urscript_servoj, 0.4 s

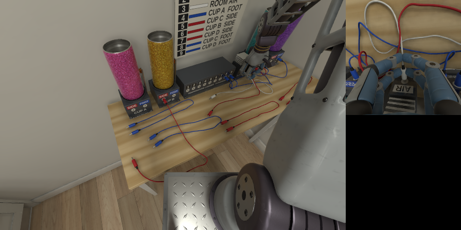R joints 18 37 98 -11 39 -122, 878 -216 49, 9 -15 -98, -37 91 -17, 0, tips 19 -7 145, 18 4 144, -18 11 146, -18 -11 146. Torso joints 353. Base. Head 0 55. Camera 304 190 493, 58 0 -82, 0 -100 0
servoj([0.3102, 0.6371, 1.7059, -0.1882, 0.6750, -2.1303])
rq_move(255)
set_thumb([0.019, -0.007, 0.145])
set_index([0.018, 0.004, 0.144])
set_middle([-0.018, 0.011, 0.146])
set_ring([-0.018, -0.011, 0.146])
set_torso([0.353])
set_base([0.000, 0.000, 0.0000])
set_head([0.0004, 0.9568])

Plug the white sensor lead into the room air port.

servoj([0.3067, 0.6399, 1.7001, -0.1874, 0.6771, -2.1287])
set_thumb([0.019, 0.009, 0.135])
set_index([0.018, -0.018, 0.130])
set_middle([-0.018, -0.019, 0.128])
set_ring([-0.018, 0.020, 0.129])
set_base([0.000, 0.000, 0.0005])
